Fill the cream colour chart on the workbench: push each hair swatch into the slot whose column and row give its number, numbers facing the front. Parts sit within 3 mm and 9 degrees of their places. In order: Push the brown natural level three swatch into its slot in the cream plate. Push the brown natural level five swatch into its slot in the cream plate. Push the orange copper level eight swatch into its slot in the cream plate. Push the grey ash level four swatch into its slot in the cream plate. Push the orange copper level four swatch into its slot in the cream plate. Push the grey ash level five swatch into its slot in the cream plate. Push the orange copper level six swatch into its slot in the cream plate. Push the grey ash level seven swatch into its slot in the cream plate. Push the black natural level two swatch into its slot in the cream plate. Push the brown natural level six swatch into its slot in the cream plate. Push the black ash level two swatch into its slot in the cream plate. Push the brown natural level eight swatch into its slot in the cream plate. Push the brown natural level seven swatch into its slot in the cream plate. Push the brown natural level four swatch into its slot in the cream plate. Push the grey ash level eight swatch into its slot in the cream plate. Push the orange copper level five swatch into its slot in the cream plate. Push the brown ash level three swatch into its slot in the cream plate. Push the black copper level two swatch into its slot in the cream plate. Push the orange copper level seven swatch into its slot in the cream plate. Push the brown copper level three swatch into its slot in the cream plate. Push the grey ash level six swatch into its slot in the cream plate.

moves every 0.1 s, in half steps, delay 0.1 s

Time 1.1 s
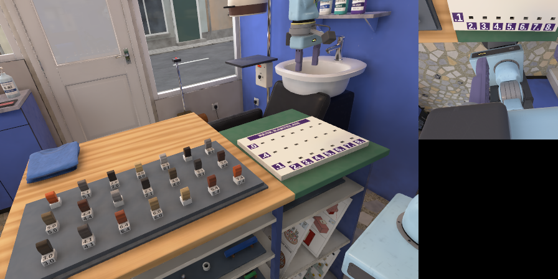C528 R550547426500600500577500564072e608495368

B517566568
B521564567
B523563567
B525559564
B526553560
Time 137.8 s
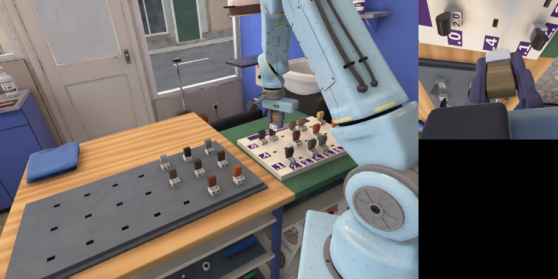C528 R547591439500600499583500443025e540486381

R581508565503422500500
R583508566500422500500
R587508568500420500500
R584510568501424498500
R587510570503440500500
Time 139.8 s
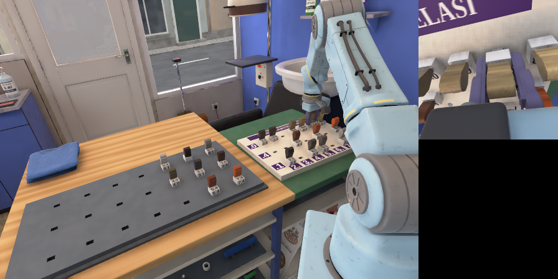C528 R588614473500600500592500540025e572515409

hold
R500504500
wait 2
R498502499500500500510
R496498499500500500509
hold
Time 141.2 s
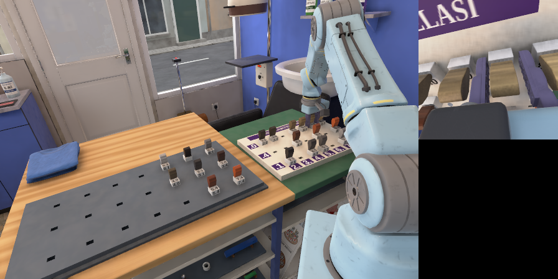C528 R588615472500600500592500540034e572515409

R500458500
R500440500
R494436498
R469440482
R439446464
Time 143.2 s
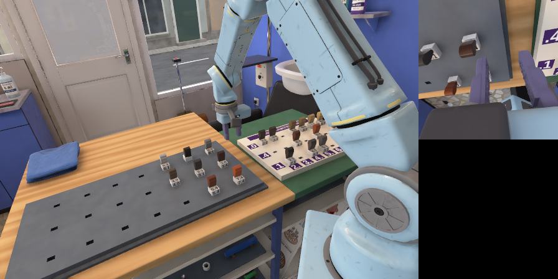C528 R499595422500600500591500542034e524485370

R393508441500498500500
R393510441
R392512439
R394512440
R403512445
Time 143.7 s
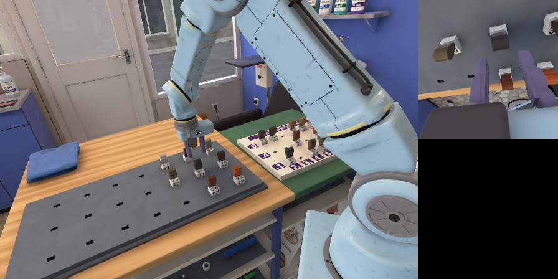C528 R469598405500600501590499543034e508489361

R424512457
R446508471499498502500
R473504485
hold
R500500500
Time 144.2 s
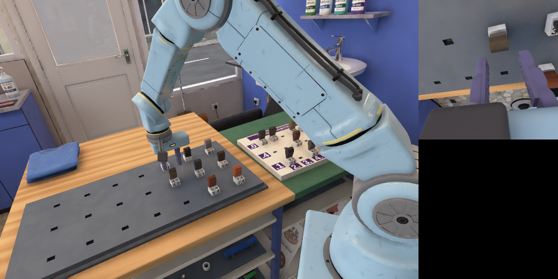C528 R457600398500600500590500544034e501493358

hold
R500504500
R500524500
R500548503
R500560503
R500556500
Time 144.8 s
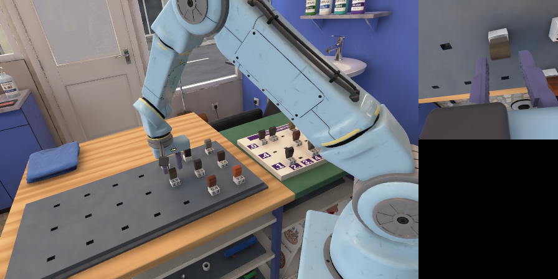C528 R457607398500600500590500544034e498497360

R501542498
R502526501500500500466
R503510503
hold
hold
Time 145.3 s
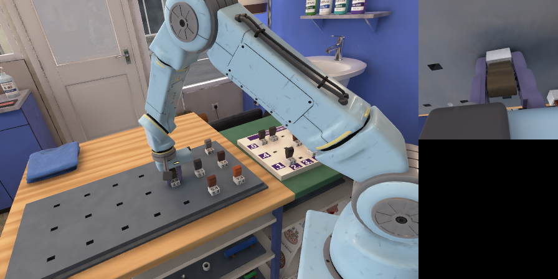C528 R457615399500600500590500544026e496501362

R502500501
hold
hold
R500486500
R500466500
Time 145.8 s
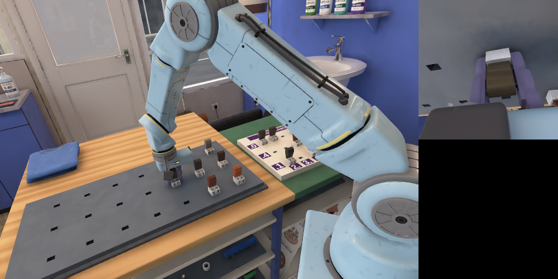C528 R457615399500600500590500544025e496500362

R501438498
R506416502
R535414521
R569430542
R595456558
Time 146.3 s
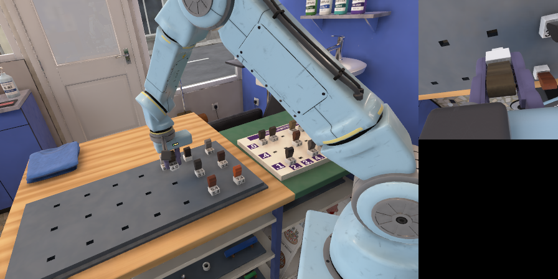C528 R463596402500600500590500544025e507489359

R606474563
R608486564500502500500
R613492568
R611498567501502498500
R611502567
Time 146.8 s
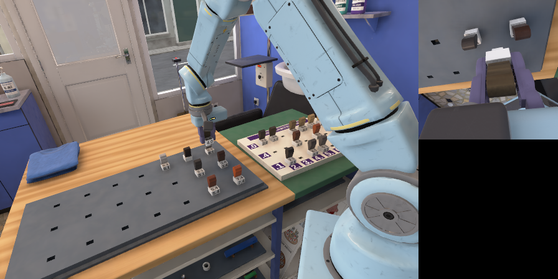C528 R492590419499600500590501543025e523484368

R609504565500502500500
R611506567
R611508567500502500500
R611510567501502498500
R609510565
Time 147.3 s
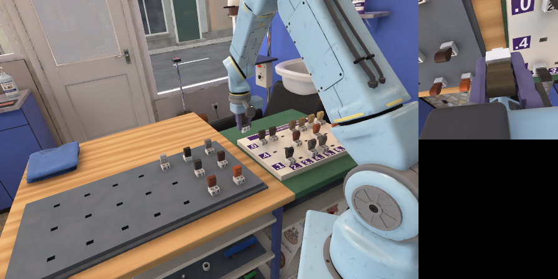C528 R522592438499600500591501541025e537486380

R608512567500502500500
R609514565500502500500
R602516562
R582512548
R558510533
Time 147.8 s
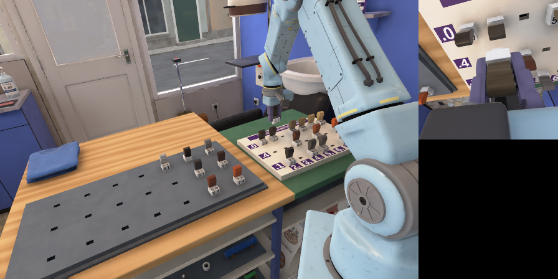C528 R551596455500600500591500541025e551493392

R528504516
R508502506
hold
hold
R500526500
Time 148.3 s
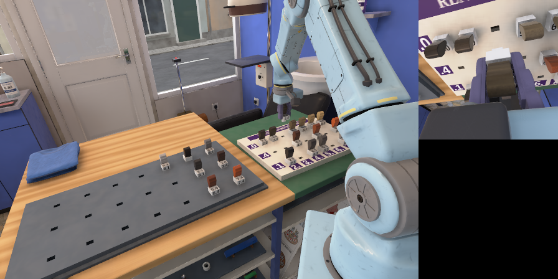C528 R556597458500600500591500541025e553495394

R500554500498502499500
R500566500
R500562500
R501546498
R500532500
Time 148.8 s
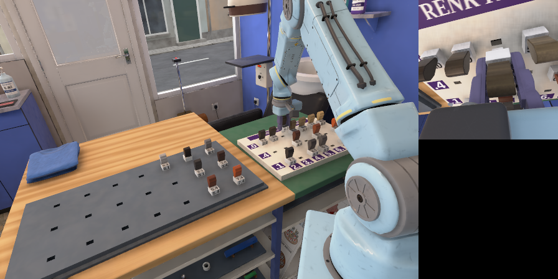C528 R557610458500600499592500540025e552503401

R497524500
R498522499
R500516500
hold
hold
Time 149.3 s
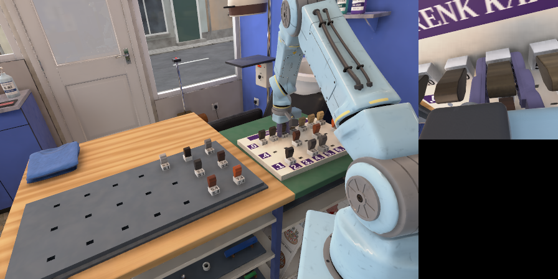C528 R556615458500600499592500540025e552505402

R498502499500500500510
R496498499500500500509
hold
hold
hold
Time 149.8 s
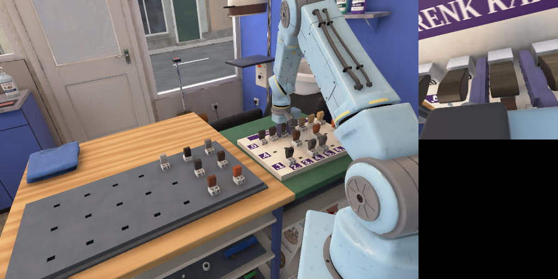C528 R556615458500600499592500540034e552505402

hold
hold
R498476499
R498452499
R498436499
R490430497
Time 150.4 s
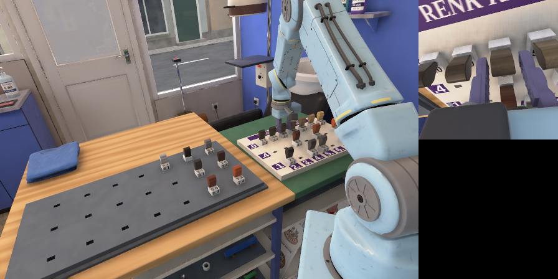C528 R555606458500600499592500540034e552500398

R453436484
R415448471
R390468463500498500500
R382482461
R380492460500498500500
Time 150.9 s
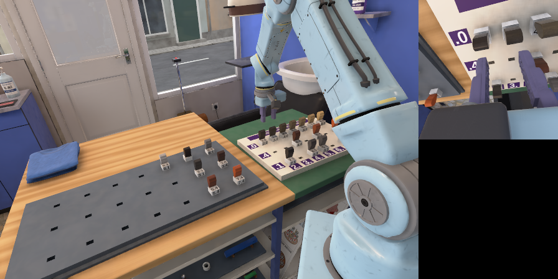C528 R533594450500600500592500540034e540491387

R376496459
R379498461
R382502461499498502500
R380506460
R378508458500498500500
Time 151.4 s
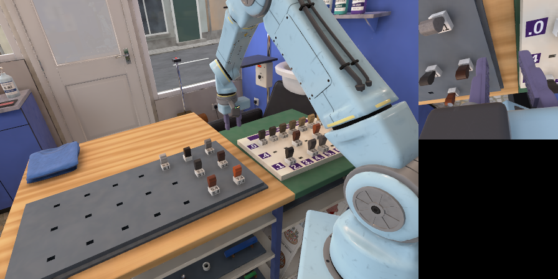C528 R500594439500600499591500542034e524492380

R376508459
R380508460
R380512460500498503500
R380514460
R382514461
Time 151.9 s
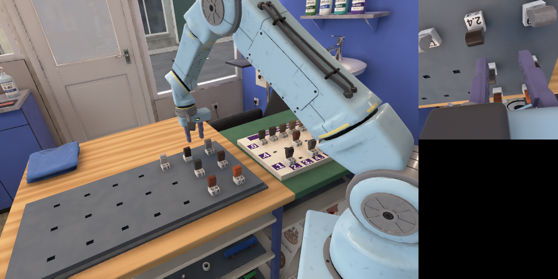C528 R467597428500600500590500543034e506499373

R387514463500498500500
R412514471
R440510478
R469504490
hold
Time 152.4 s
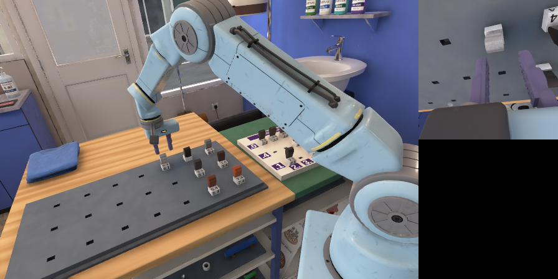C528 R446600421500600500590500544034e495507370

R502500501
hold
R500504500
R499526502
R499548502
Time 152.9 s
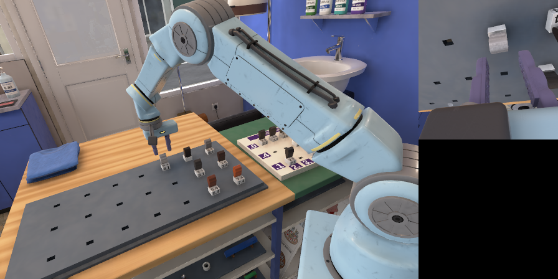C528 R446602421500600500590500544034e494508370

R500560500
R501556498
R500542500
R502526501500500500466
hold
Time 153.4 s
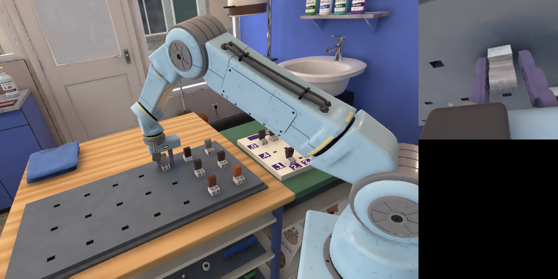C528 R446615421500600500590500544034e491515373

R503502503
hold
hold
hold
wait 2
R500484500
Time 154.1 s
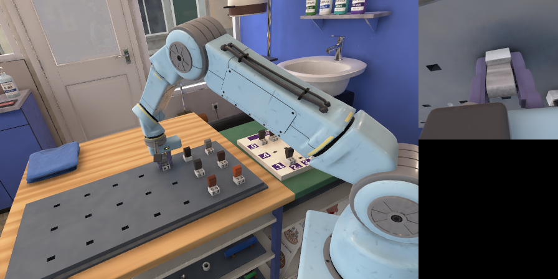C528 R446615421500600500590500544025e491515373

R500466500
R501440498
R506420499
R541420503
R580434510
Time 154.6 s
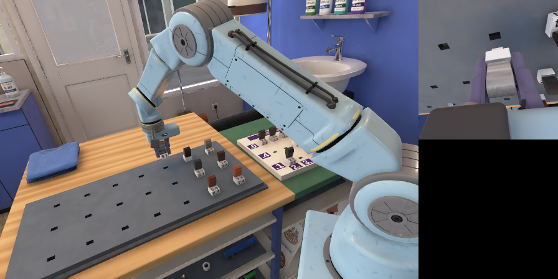C528 R450599421500600500590500544025e497505370

R609456516
R622474516
R625486516
R626490517
R628492516501502498500
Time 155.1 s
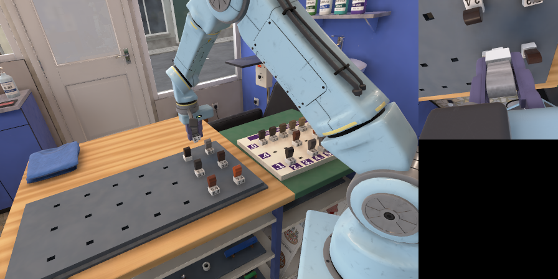C528 R482591426499600500590501544025e516490371

R625494516
R626496517
R625498516
R625500516
R625500516500502500500
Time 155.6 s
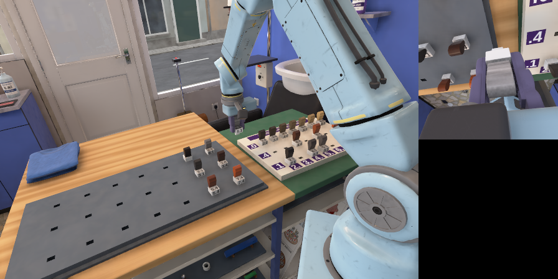C528 R517590430500600500590500543025e533483373

R629502517
R626502517
R628504516
R625504516
R628506516501502498500
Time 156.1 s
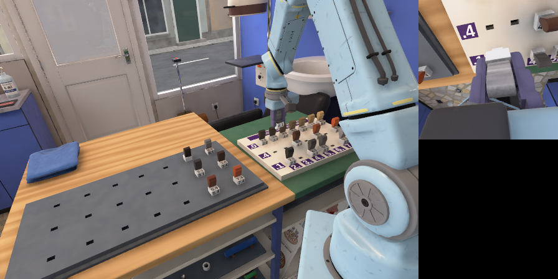C528 R552591434499600500591501542025e551481377

R626506517
R626508517498502499500
R625508516
R625508516
R625510516
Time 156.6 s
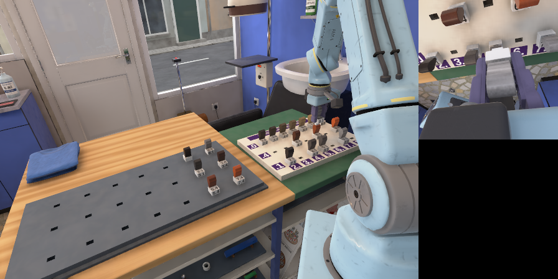C528 R586593439500600499591500541025e568485383

R625512516501502498500
R616512514
R590510510
R562508507
R530504504
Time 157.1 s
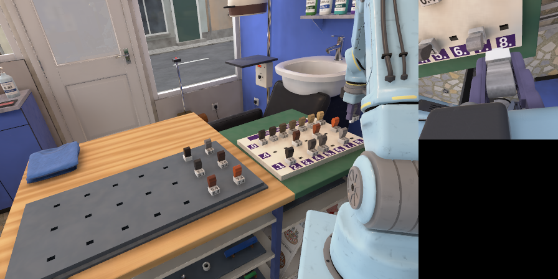C528 R613596442500600500592500540025e583492388

R509502502
hold
hold
R499526502499500502500
R499554502
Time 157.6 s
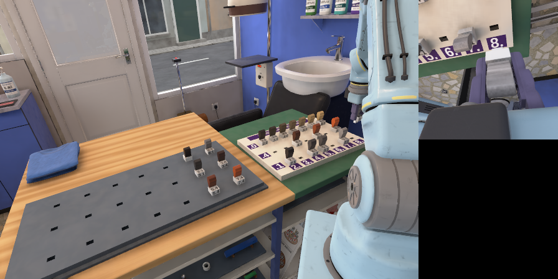C528 R615599443500600500592500540025e584493390

R499566502
R500562500
R500548500
R500534500
R498526499
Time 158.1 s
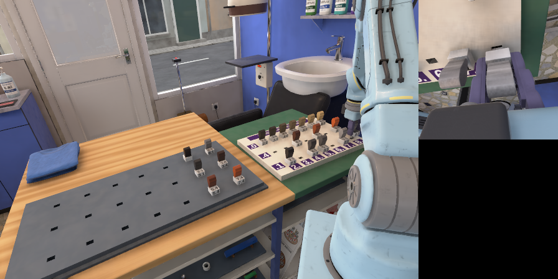C528 R614613443500600499592501540025e587501396

R500522500
R500514500
hold
hold
R498502499500500500510
R496498499500500500509
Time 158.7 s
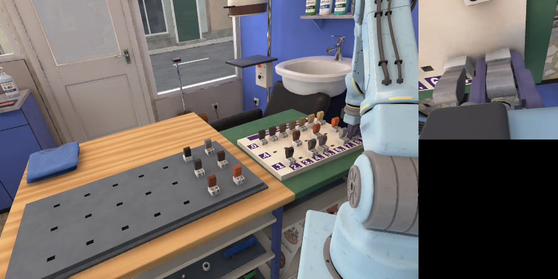C528 R614615443500600499592500540025e588502397

R496496499
hold
hold
hold
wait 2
R500478500
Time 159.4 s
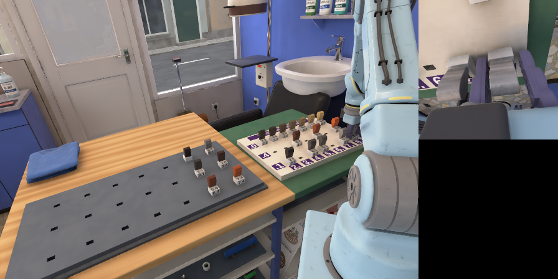C528 R614615442500600499592500540034e587502397

R500456500
R498438499
R493430496
R460438482
R423450464
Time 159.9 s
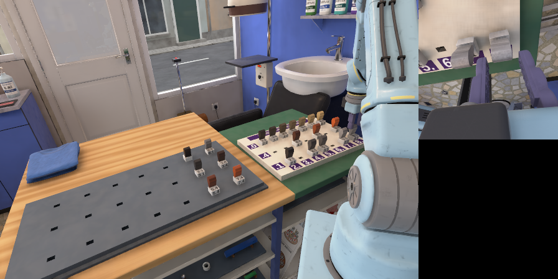C528 R612601442500600500592500540034e582492389

R397466455
R389480452
R385490448499498502500
R387494448
R386496449
